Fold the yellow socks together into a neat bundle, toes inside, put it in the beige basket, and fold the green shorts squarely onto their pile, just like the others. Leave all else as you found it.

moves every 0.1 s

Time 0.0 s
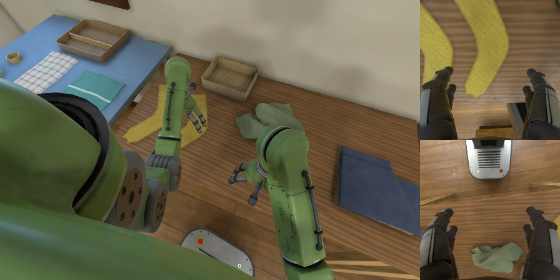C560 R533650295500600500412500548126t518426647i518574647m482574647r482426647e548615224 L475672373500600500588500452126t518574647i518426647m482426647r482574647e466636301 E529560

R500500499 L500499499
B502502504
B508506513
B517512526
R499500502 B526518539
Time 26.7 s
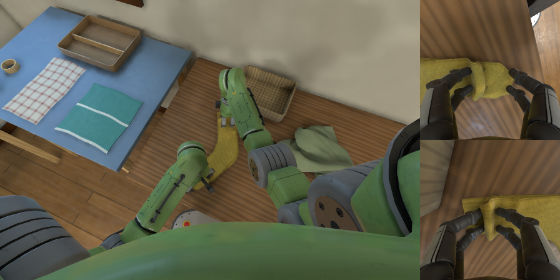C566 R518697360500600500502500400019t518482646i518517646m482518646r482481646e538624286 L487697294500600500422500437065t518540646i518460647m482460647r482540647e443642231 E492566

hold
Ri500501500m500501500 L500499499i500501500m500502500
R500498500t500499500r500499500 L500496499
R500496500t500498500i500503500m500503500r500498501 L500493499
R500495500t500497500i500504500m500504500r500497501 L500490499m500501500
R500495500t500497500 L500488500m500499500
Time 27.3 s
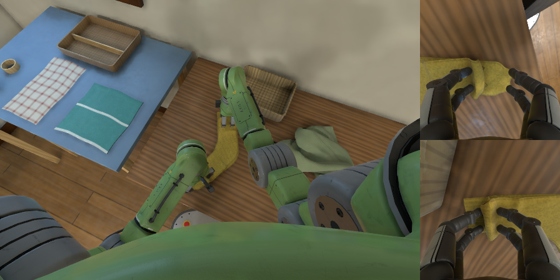C566 R518695360500600500502500400025t518479647i518520646m482521646r482479647e538624286 L487693294500600500422500437064t518540646i518460647m482461647r482540647e443642231 E492566

R500494500 L500488500
R500493500 L500488499
R499494500 L500489499
R499496500 L500491499
R500498500 L500495499
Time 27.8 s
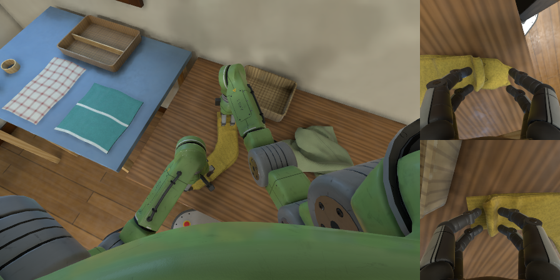C566 R517693361500600500502500400027t518478646i518522646m482522646r482478647e538623286 L487688294500600500422500437064t518540646i518460647m482460647r482540647e444641232 E492566

hold
R500499499
R500499499
Rt500503500i500498500m500498500r500503500 L500499499t500497500i500503500m500503500r500497500
Rt500505500i500495500m500496500r500505500 L496495499t500492500i500508500m500508500r500492500
Rm500496500r500505500 L491490500t500495500i500504500m500504500r500496500
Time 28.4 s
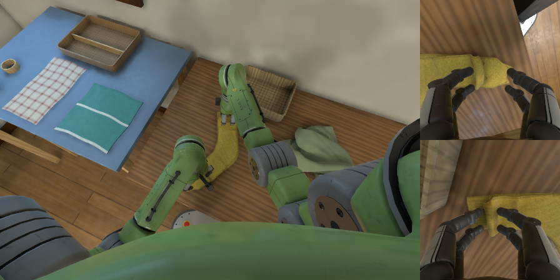C566 R518693361500600500502500400023t518480646i518520646m482521646r482480647e537623286 L487687294500600500422500437059t518537646i518463647m482463647r482538647e444640232 E492566

Rt500505500i500495500m500496500r500506500 L485483500t500492499i500512498m500512498r500488498
Rt500505500i500495500m500496500r500506500 L480478499t500499500i500502500m500502500r500498500
Rt500505500i500495500m500496500r500506500 L476477498t500496500i500505500m500505500r500495500
R500500500t500505500i500495500m500496500r500506500 L473478498t500499501i500500501m500500501r500500501
Rt500505500i500495500m500496500r500506500 L471479497t500489498i500517496m500517496r500483496
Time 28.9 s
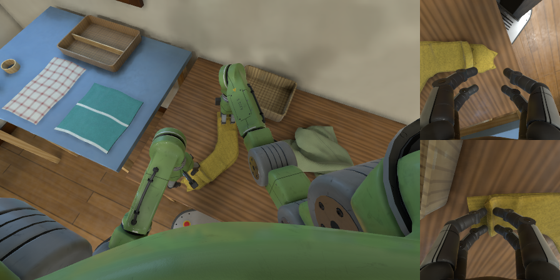C566 R518693361500600500502500400007t518489646i518512647m482515646r482489647e538623287 L474675294501600500422501437044t518530646i518471646m482471646r482530647e443637228 E492566

Rt500505500i500495500m500496500r500506500 L470481497t500499500i500502500m500502500r500498500
Rt500505500i500495500m500495500r500506500 L469484496t500495499i500507499m500507499r500492499
Rt500505500i500495500m500495500r500506500 L469487495t500503501i500493502m500493502r500506502
Rt500505500i500494500m500495500r500506499 L469489495
Rt500506500m500494500r500506499 L471491495t500502501i500495501m500495501
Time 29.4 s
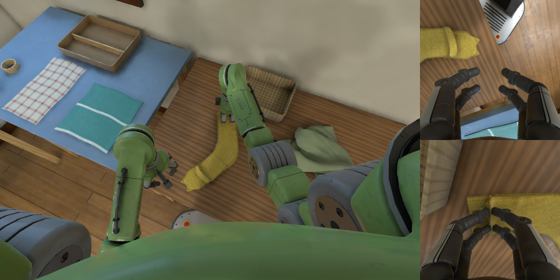C566 R518693361500600500502500400001t518493648i518509648m482511648r482494648e538623287 L457668292501600500422501437039t518528646i518473646m482473646r482526647e446633221 E492566

R500500500t500507499i500492499m500493499 L477494495
Rt500503498i500496498m500492498 L484496495
Rt500506497i500493497m500494498r500507497 L492498497
Rt500517492i500478489m500480490r500522489
Rt500527485i500465478m500466479r500535477 L500500499
Rt500533479i500457469m500458470r500543467
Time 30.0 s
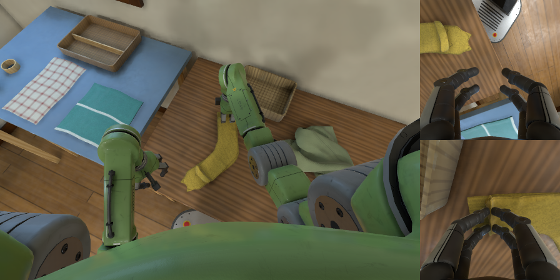C566 R518693361500600500502500400000t518494648i518509648m482510648r482494648e537623287 L452666291500600500422500437040t518528647i518472646m482472646r482527647e448631219 E492566

hold
Rr500542468
R500499499501500500500m500459471
R500497498504500500500
R500495498508500500500
R501493497513500500500
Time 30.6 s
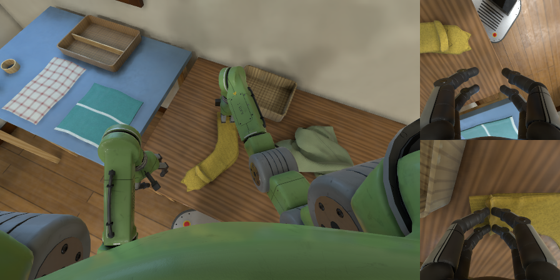C566 R517692361500600508502508400000t518494648i518509648m482510648r482494648e538624283 L452666290500600500422500437040t518528647i518472646m482472646r482527647e448631219 E492566

R501491496517500501500
R501493495519500501500
R500495497519500501500
R500497498519500501500
R500499498519500500500i500458471
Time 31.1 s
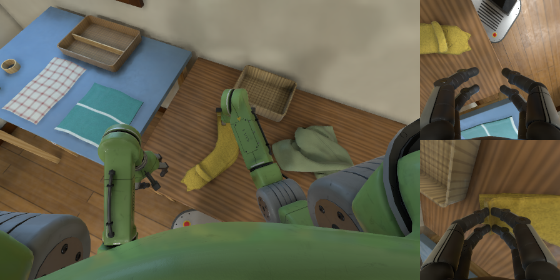C566 R518689361499591541502541409000t518494648i518508647m482509648r482494648e543630265 L452666291500600500422500437040t518528647i518472646m482472646r482527647e448631219 E492566

R500501497519500500500
R500502498520500501500
R501502498520500501500
R501502498520500500500
R500504499519500500500
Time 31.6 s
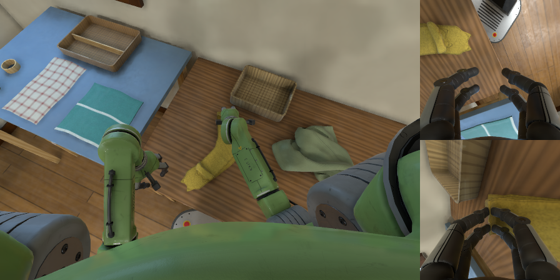C566 R518689361499572570502570428000t518494648i518508647m482509647r482494648e549635249 L452666291500600500422500437040t518528647i518472646m482472646r482527647e448631220 E492566

R500505499518500501500
R500505499515500501500
R500504499510500501500
R500502500505500500500
hold
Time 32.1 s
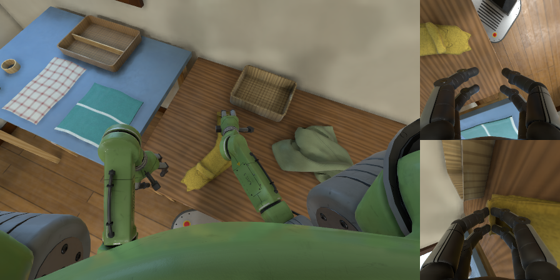C566 R517691361498558582501582442000t518494648i518508647m482509647r482494648e552637243 L452666291500600500422500437040t518528647i518472646m482472646r482527647e448631219 E492566

hold
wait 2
R500499501
R500499503
R500499504
R500499504
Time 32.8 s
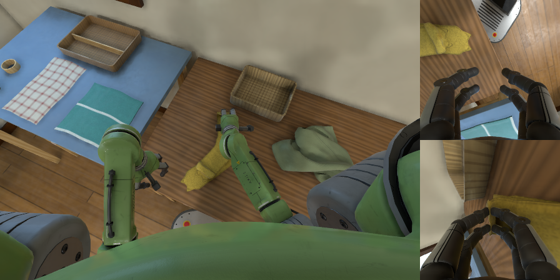C566 R517691363498558582501582442000t518494648i518508647m482509647r482494648e551637244 L452666291500600500422500437040t518528647i518472646m482472646r482527647e448631219 E492566

R500499504
R500499503
R500499502
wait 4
Rt500528482i500463475m500463476r500538473
R500499499t500510492i500483489m500482489r500517488
